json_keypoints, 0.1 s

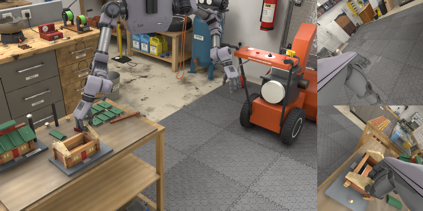R 515 -484 892, -8 16 -98, 44 -88 -17, 12, tips 15 35 124, 22 61 125, 5 61 125, -12 42 56, -28 40 51. L 303 443 849, 0 0 -100, -100 0 0, 96, tips 15 12 123, 26 -105 124, 5 -106 125, -16 -106 122, -40 -102 103. Base. Camera 1870 -610 1755, -82 30 -49, 35 94 -1
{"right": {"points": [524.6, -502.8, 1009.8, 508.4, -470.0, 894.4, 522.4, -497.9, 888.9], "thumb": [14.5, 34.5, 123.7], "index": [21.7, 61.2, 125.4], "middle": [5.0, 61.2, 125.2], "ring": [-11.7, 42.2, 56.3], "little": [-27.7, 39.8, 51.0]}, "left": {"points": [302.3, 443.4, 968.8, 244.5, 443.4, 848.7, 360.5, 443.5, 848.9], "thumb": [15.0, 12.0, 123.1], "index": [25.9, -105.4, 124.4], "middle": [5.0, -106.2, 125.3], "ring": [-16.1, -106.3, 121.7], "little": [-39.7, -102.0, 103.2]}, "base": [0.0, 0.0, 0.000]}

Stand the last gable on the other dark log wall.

{"right": {"points": [522.7, -500.1, 1009.2, 510.2, -475.1, 892.1, 519.0, -492.8, 889.1], "thumb": [20.0, 70.1, 104.8], "index": [19.7, 40.0, 116.3], "middle": [5.0, 41.3, 115.1], "ring": [-11.5, 41.9, 56.4], "little": [-27.3, 39.5, 51.7]}, "left": {"points": [302.3, 443.4, 968.8, 244.5, 443.3, 848.7, 360.5, 443.4, 848.9]}}
